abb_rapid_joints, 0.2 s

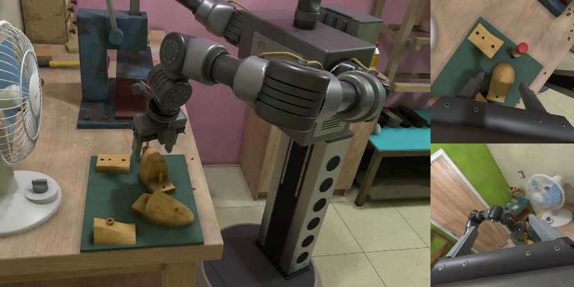R joints 115 51 -42 143 -64 -2 -7, 387 -113 448, 58 80 -15, 73 -59 -34, 110. L joints 108 23 -97 104 -67 17 -90, 515 68 94, 2 -31 -95, -100 -7 0, 76. Torso joints 659. Camera 836 797 623, -48 -70 -53, -86 50 11
T_ROB_R: MoveAbsJ [114.6,50.7,-41.7,143.1,-64.1,-2.4,-6.9], vmax, fine, tool0;
T_ROB_R: g_MoveTo 110.0;
T_ROB_L: MoveAbsJ [107.7,22.5,-97.2,103.5,-67.1,16.9,-90.0], vmax, fine, tool0;
T_ROB_L: g_MoveTo 75.6;
Set_torso [658.8];

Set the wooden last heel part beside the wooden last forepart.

T_ROB_L: MoveAbsJ [106.9,22.5,-97.5,104.5,-66.3,16.1,-91.9], vmax, fine, tool0;
T_ROB_L: g_MoveTo 75.7;
